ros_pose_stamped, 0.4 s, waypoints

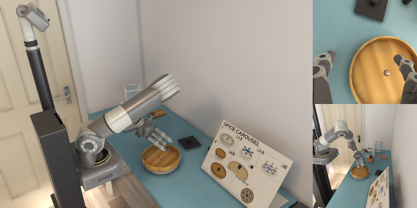R 480 154 102, 55 -10 -83, 4 -99 15, 127, tips 0 -75 180, 30 124 157, 0 75 181, -30 125 157. Camera -187 -1024 1073, 44 76 -47, 85 -52 -5
pose: {position: {x: 0.4799, y: 0.1545, z: 0.1023}, orientation: {x: 0.956, y: 0.043, z: 0.284, w: 0.067}}
gripper: {position: 0.1267}
thumb: {thumb_x: 0.0000, thumb_y: -0.0752, thumb_z: 0.1800}
index: {index_x: 0.0303, index_y: 0.1244, index_z: 0.1569}
middle: {middle_x: 0.0000, middle_y: 0.0748, middle_z: 0.1809}
ring: {ring_x: -0.0303, ring_y: 0.1252, ring_z: 0.1565}

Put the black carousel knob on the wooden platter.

pose: {position: {x: 0.4799, y: 0.1546, z: 0.1023}, orientation: {x: 0.956, y: 0.043, z: 0.284, w: 0.067}}
gripper: {position: 0.1523}
thumb: {thumb_x: 0.0000, thumb_y: -0.0932, thumb_z: 0.1760}
index: {index_x: 0.0303, index_y: 0.1238, index_z: 0.1574}
middle: {middle_x: 0.0000, middle_y: 0.0908, middle_z: 0.1779}
ring: {ring_x: -0.0303, ring_y: 0.1247, ring_z: 0.1566}
